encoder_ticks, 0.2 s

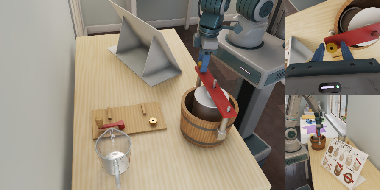R joints 2 12 22 133 -8 36 -124, 390 108 227, 0 0 -100, 50 87 0, 42. Torso joints 595. Base. Camera 927 646 724, -36 -66 -66, -88 48 0
2072,2183,2301,3559,1956,2462,641,42,595,0,0,2048

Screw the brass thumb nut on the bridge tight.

2108,2186,2341,3560,1941,2461,439,42,595,0,0,2048
